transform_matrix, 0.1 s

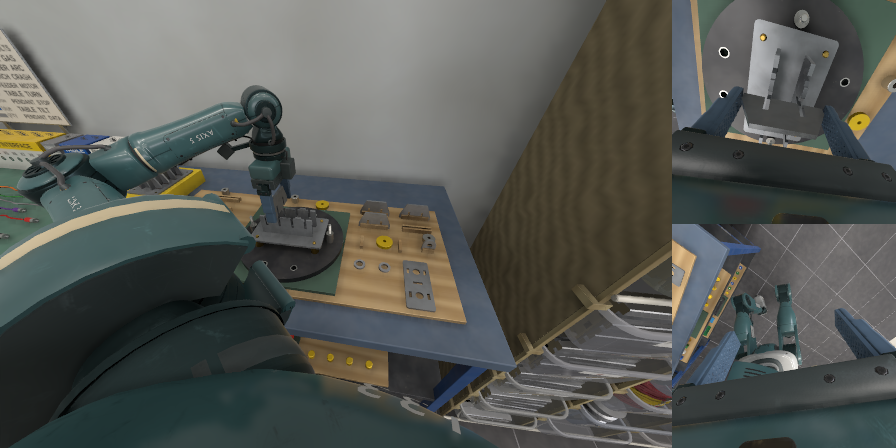R 303 -180 344, 0 0 -100, 0 -100 0, 110. L 269 480 135, -1 0 -100, 76 64 -1, 89. Base. Head 49 40. Camera 85 64 439, 50 58 -64, 76 -65 0
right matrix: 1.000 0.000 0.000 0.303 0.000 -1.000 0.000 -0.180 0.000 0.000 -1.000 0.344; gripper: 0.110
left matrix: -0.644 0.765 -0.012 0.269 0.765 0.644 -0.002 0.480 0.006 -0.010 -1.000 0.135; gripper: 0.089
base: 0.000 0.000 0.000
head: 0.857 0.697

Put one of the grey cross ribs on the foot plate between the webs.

left matrix: -0.645 0.765 -0.001 0.270 0.765 0.645 0.000 0.480 0.000 -0.001 -1.000 0.131; gripper: 0.079
